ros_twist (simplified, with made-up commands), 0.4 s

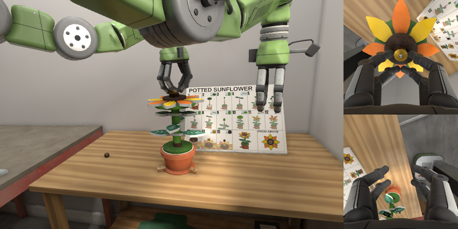R 456 -337 278, 0 0 -100, -100 1 0, 49, tips 18 -33 147, 18 32 147, -18 32 146, -18 -32 147. L 518 -43 302, 0 0 -100, 83 -55 0, 29, tips 19 22 147, 18 -23 146, -18 -8 142, -18 8 142. Base. Camera -102 -366 402, 84 47 -26, 47 -88 -7

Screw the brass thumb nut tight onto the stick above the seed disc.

right_twist: {linear: {x: 0.000, y: 0.000, z: 0.000}, angular: {x: 0.00, y: 0.00, z: 0.00}}
right_gripper: {position: 0.049}
right_thumb: {thumb_x: 0.000, thumb_y: 0.000, thumb_z: 0.000}
right_index: {index_x: 0.000, index_y: 0.000, index_z: 0.000}
right_middle: {middle_x: 0.000, middle_y: 0.000, middle_z: 0.000}
right_ring: {ring_x: 0.000, ring_y: 0.000, ring_z: 0.000}
left_twist: {linear: {x: 0.037, y: -0.004, z: 0.000}, angular: {x: 0.01, y: 0.01, z: 2.06}}
left_gripper: {position: 0.036}
left_thumb: {thumb_x: 0.000, thumb_y: 0.009, thumb_z: 0.000}
left_index: {index_x: 0.000, index_y: -0.010, index_z: 0.000}
left_middle: {middle_x: 0.000, middle_y: -0.039, middle_z: 0.010}
left_ring: {ring_x: 0.000, ring_y: 0.039, ring_z: 0.010}
cmd_vel: {linear: {x: 0.000, y: 0.000}, angular: {z: 0.000}}
